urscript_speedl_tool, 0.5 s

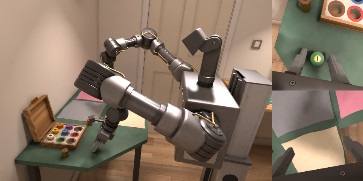R -148 491 1127, 0 100 0, 20 0 98, 110. L -150 606 719, -47 88 4, 8 0 100, 47. Base. Camera 642, 3 40 92, 100 -7 0

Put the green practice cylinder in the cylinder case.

speedl(in_tool([0.000, 0.000, 0.000, 0.00, 0.00, 0.00]), a=5) # right
rq_move(0) # right
speedl(in_tool([-0.006, -0.001, 0.006, 0.00, -0.02, 0.00]), a=5) # left
rq_move(239) # left
set_base([0.000, 0.000, 0.000])
